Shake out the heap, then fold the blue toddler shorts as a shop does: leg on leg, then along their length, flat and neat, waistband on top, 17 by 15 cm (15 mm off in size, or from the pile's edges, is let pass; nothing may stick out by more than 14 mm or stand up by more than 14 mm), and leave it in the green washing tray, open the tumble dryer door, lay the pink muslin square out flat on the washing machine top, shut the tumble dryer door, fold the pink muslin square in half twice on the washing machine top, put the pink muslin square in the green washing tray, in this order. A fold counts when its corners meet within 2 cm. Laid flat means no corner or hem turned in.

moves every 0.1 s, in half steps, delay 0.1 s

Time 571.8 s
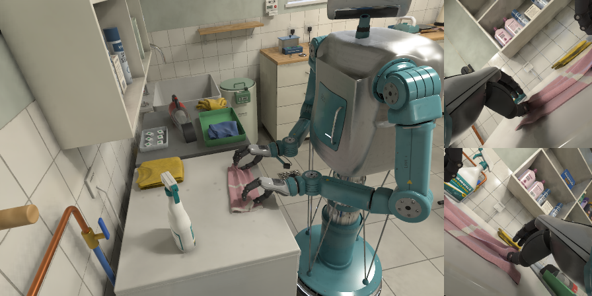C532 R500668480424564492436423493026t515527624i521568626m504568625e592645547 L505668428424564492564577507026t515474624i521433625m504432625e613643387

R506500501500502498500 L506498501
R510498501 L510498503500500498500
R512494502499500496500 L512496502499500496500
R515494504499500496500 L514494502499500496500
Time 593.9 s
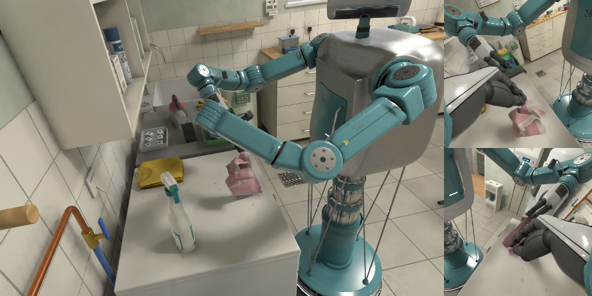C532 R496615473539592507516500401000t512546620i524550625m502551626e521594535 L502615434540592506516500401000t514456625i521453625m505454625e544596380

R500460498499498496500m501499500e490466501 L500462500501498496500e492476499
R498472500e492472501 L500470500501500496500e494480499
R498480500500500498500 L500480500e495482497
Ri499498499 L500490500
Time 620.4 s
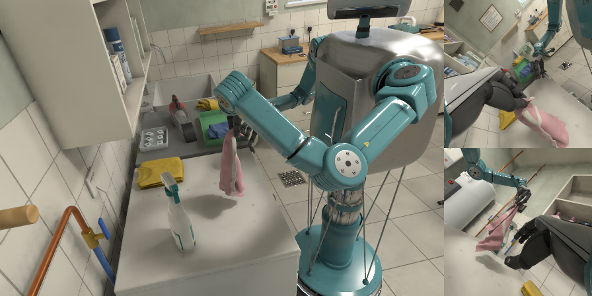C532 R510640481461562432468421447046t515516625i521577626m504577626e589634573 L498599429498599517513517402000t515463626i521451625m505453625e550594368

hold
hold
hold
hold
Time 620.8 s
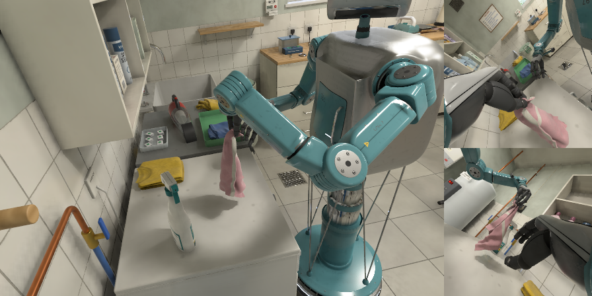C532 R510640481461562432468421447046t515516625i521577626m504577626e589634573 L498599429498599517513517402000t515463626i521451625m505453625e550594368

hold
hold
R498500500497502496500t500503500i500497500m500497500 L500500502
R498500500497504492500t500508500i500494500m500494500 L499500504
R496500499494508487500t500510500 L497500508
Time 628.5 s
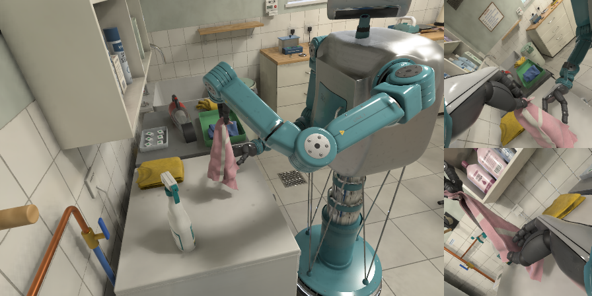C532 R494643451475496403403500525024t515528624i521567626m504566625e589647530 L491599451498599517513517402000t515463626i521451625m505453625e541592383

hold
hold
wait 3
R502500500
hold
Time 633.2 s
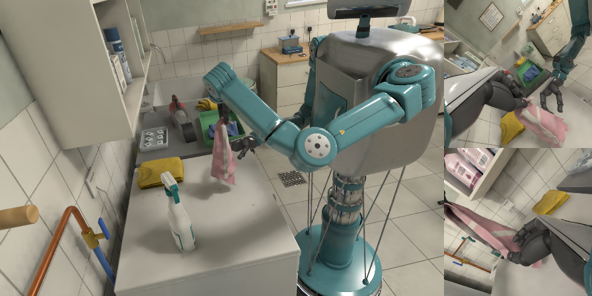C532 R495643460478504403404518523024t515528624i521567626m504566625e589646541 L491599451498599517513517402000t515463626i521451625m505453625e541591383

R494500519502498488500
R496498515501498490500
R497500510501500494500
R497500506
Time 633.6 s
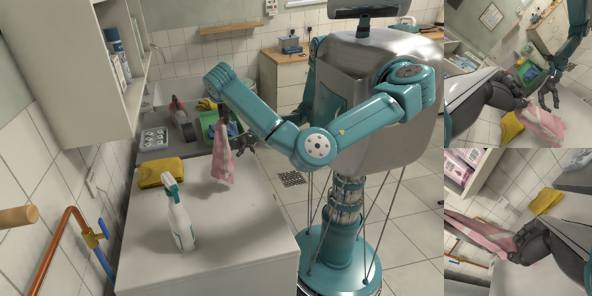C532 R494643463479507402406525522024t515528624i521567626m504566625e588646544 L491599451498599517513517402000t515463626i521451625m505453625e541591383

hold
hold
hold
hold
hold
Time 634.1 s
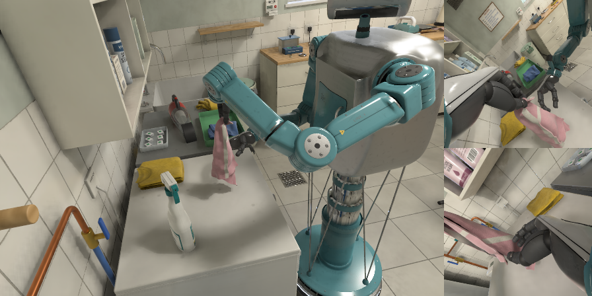C532 R494643463479507403406525522024t515528624i521567626m504566625e587646544 L491599451498599517513517402000t515463626i521451625m505453625e541591383

hold
hold
hold
hold
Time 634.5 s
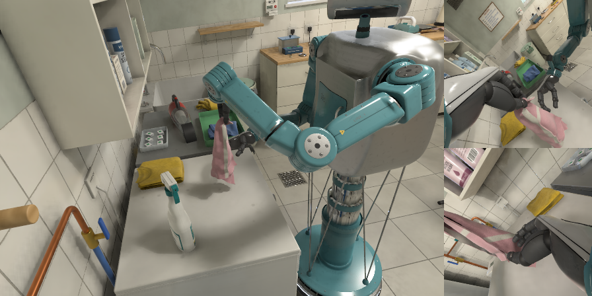C532 R494643463479507403406525522024t515528624i521567626m504566625e587646544 L491599451498599517513517402000t515463626i521451625m505453625e541591383

hold
hold
hold
hold
hold
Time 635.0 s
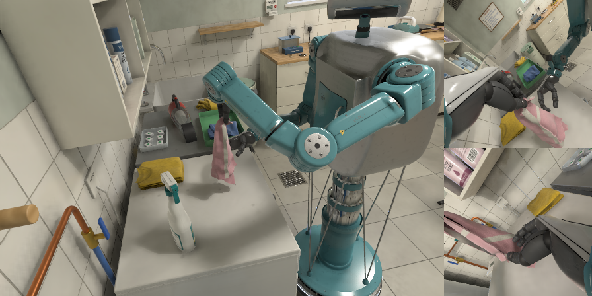C532 R494643463479507403406525522024t515528624i521567626m504566625e588646544 L491599451498599517513517402000t515463626i521451625m505453625e541591383

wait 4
R502500498
R506498497500500498500
R507496495
R509496493
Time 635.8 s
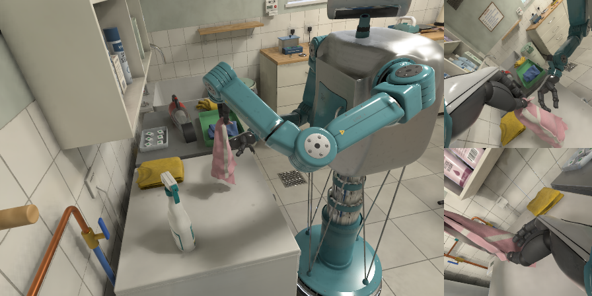C532 R495643463479507403406526522024t515528624i521567626m504566625e588646543 L491599451498599517513517402000t515463626i521451625m505453625e541591383

R511498490500498500500
R510498486
R508498485
R508498483
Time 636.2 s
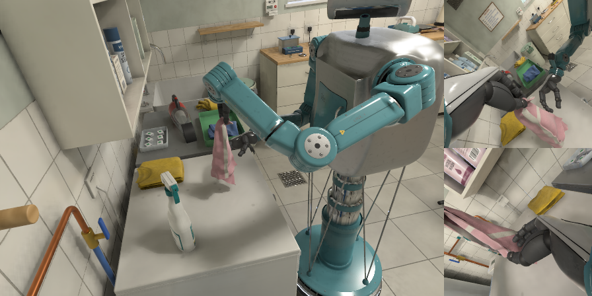C532 R497642460480507402406526522024t515528624i521567626m504566625e590646541 L491599451498599517513517402000t515463626i521451625m505453625e541591383

R506498483
R504498481
R504500481
R504500481
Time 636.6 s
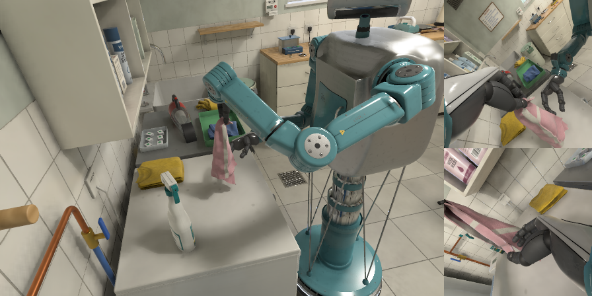C532 R498642457480507402406526521024t515528624i521567626m504566625e591647537 L491599451498599517513517402000t515463626i521451625m505453625e541591383

R504502483
R504502483
R504500483
R504498483
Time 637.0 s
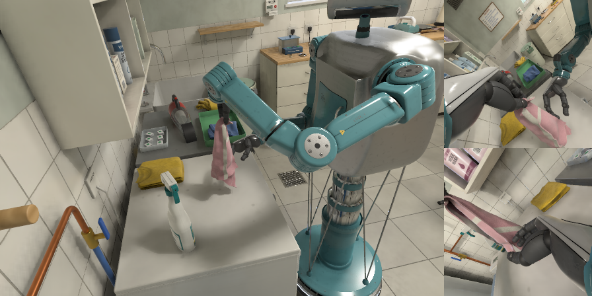C532 R499642453480507402406526521024t515528624i521567626m504566625e591647533 L491599451498599517513517402000t515463626i521451625m505453625e541591383

R504500483
R504500485
R503500490
R503500494
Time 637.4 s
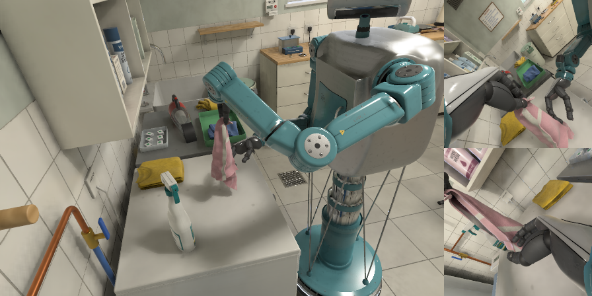C532 R499642450480507402406526522024t515528624i521567626m504566625e592647530 L491599451498599517513517402000t515463626i521451625m505453625e541591383

hold
hold
hold
hold
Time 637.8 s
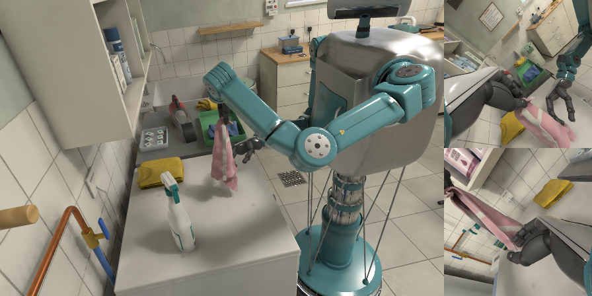C532 R500642449480507402406526522024t515528624i521567626m504566625e592647530 L491599451498599517513517402000t515463626i521451625m505453625e541591383

hold
hold
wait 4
R499502504t500494500i500505500m500506500
R497502510t500491500i500508500m500509500
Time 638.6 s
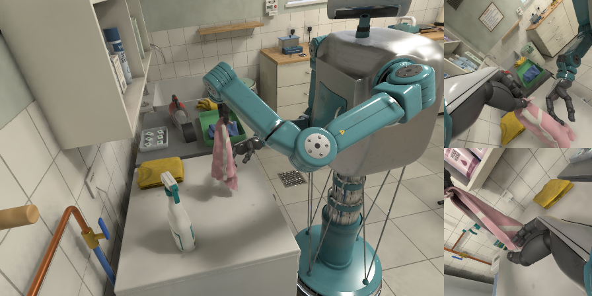C532 R500642449480507402406526521024t515527624i521567626m504566625e592647530 L491599451498599517513517402000t515463626i521451625m505453625e541591383

R494500519
R493498525
R494500531 L500498500
R493500535
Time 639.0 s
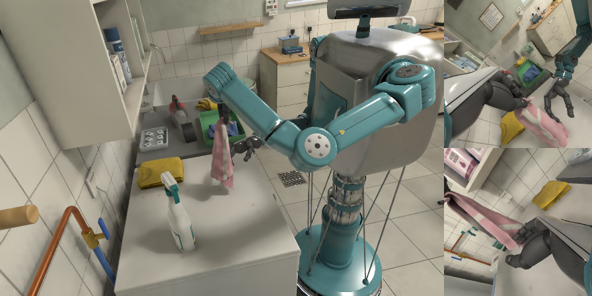C532 R499642453480507402406526521041t515519624i521575626m504575625e591647535 L491599451498599517513517402000t515463626i521451625m505453625e541591383

R493500535 L500496500
R493500535 L500496500
R495500535496500501500 L500492500
R494500533490498499500 L502488500
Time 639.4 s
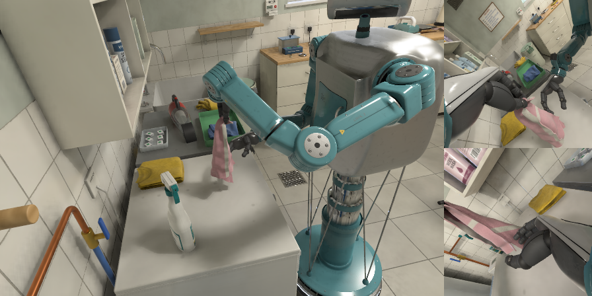C532 R497642461480507402406526521041t515519624i521575626m504575625e590646542 L491598451498599517513517402000t515463626i521451625m505453625e541591383

R498500527484496500500 L502478500502500500500
R499500522482496500500 L504468499
R500500518484496500500 L506464501
R500500516486498500500 L506464501
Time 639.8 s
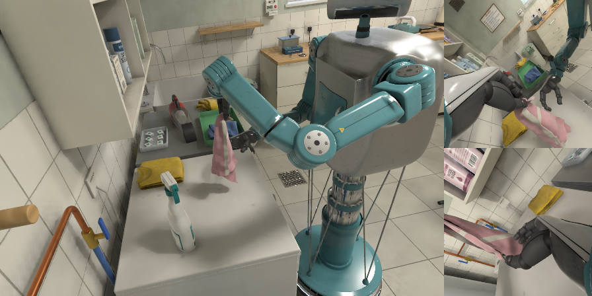C532 R497642466482496402405528516041t515519624i521575626m504575625e587644552 L491593451498598518513518402000t515463626i521451625m505453625e540588383

R500500512486498500500 L506462499
R500500512486498500500 L506464499
R501498510486496502500 L506464499502500502500
R502500512488496502500 L504464501
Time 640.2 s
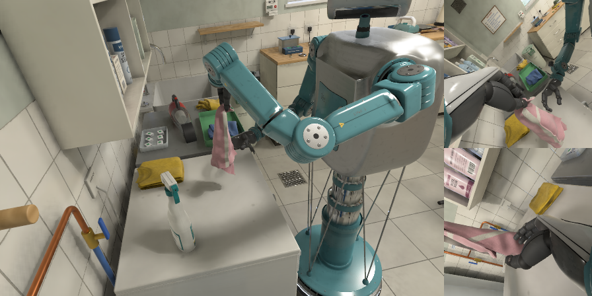C532 R497641469483486402405529512041t515519624i521575626m504575625e583641559 L493585451498598518513518402000t515463626i521451625m505453625e539584384

R502498512488498500500 L504464501
R503500510486498500500 L506464501e496472499
R503500508484496498500 L506464499
R501500510484494498500 L506464499
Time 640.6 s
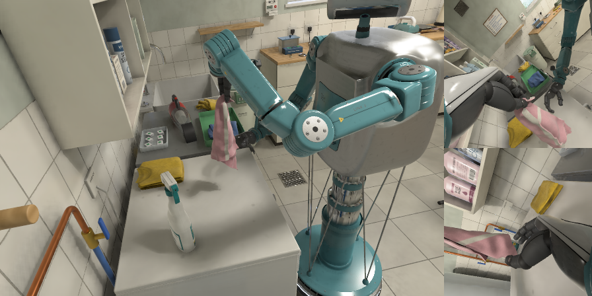C532 R498641471486476404405530507041t515519624i521575626m504575625e578637565 L494577451497598519513519403000t515463626i521451625m505453625e538579384

R500500512483494496500 L506464499502500500500
R502502512481492496500 L506464501
R501502510481492496500 L506462499
R501500510483492496500 L506464499
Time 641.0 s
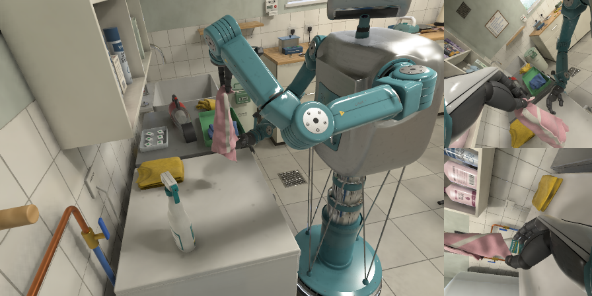C532 R498640474490464407405532498041t515519624i521575626m504575625e570632570 L495570451497598520513520403000t515463626i521451625m505453625e537574385

R503500508483492494500 L506464499502500500500
R503502508483494494500 L506466501
R503502506483494496500 L506468501
R503502504486494498500 L506472499
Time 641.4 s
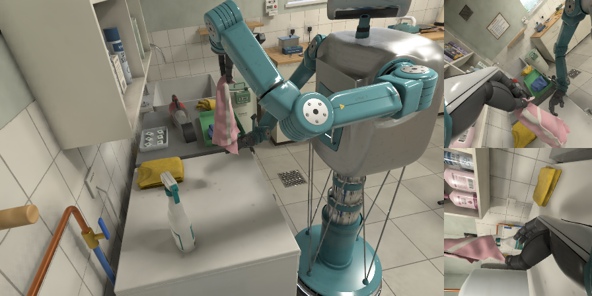C532 R499640476492453412407535490041t515519624i521575626m504575625e566630571 L496563451497598521513521403000t515463626i521451625m505453625e537569386

R503500504490496497500 L504478499
R502500502492498497500 L502486500
L502492500
hold
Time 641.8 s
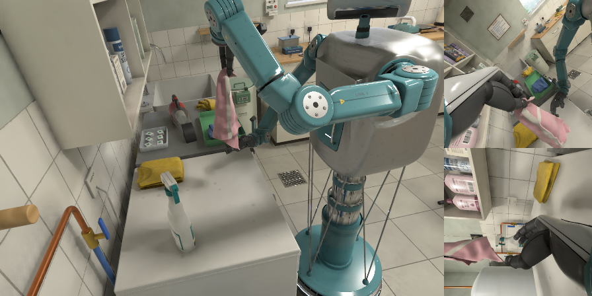C532 R499640477494447416408536484041t515519624i521575626m504575625e565629571 L497558451497598520513521403000t515463626i521451625m505453625e537567387

hold
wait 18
R499498496498500500500
R501494492496500501500
R502492486496500501500
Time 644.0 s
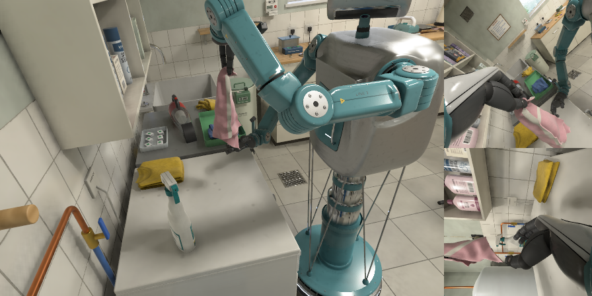C532 R499640476494446416408535484041t515519624i521575626m504575625e565630570 L497558451497598520513521403000t515463626i521451625m505453625e537567387

R502490482494500501500
R501486478492502501500
R501484476490502501500
R500484474490502503500
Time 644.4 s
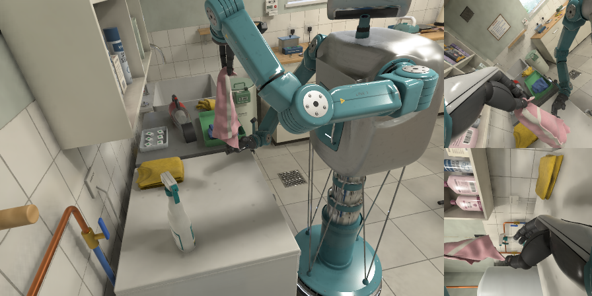C532 R499637472493442419408534483041t515519624i521575626m504575625e565632566 L497558451497598520513521403000t515463626i521451625m505453625e537567387

R500484474490502503500
R500484472490502501500
R500484474492502501500
R500484474492502501500
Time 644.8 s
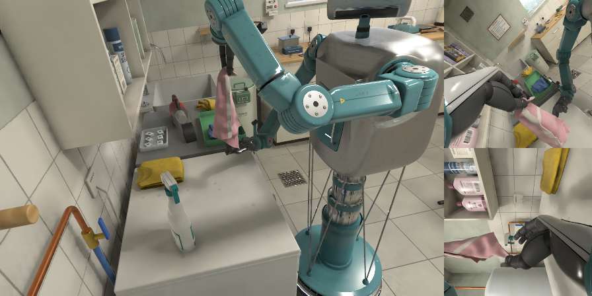C532 R499633467493436423407531482041t515519624i521575626m504575625e565635560 L497558451497598520513521403000t515463626i521451625m505453625e537567387

R500484474492502501500
R500484474492502499500
R500484474494502499500
R500484474494502501500
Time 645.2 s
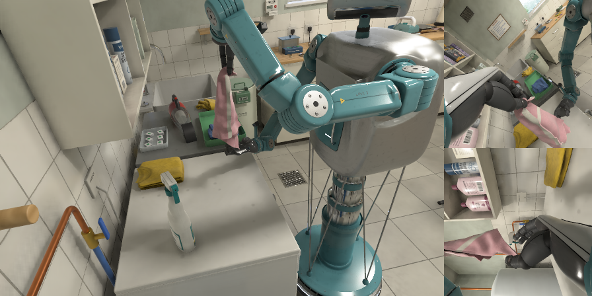C532 R499630461493432427406530481041t515519624i521575626m504575625e565638555 L497558451497598520513521403000t515463626i521451625m505453625e537567387

R498484474494502501500
R499486476494502501500
R499488480494500501500
R500490484496500501500
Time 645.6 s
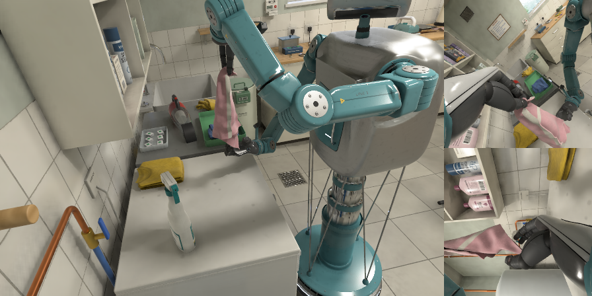C532 R499627456492429430406529481041t515519624i521575626m504575625e565639549 L497558451497598520513521403000t515463626i521451625m505453625e537567387

R500494488
R499498494
hold
hold
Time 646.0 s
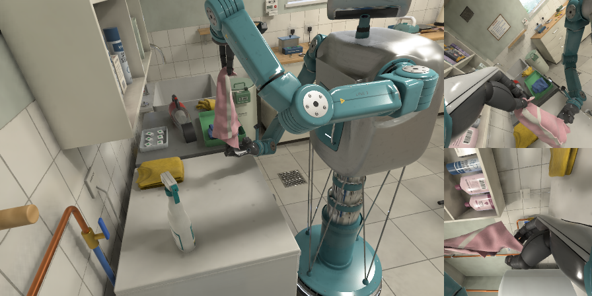C532 R499625454492428431406528481041t515519624i521575626m504575625e565639548 L497558451497598520513521403000t515463626i521451625m505453625e537567387

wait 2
Rt500505500i500494500m500495500
hold
Rt500505500i500494500m500495500
Rt500504500i500493500m500495500
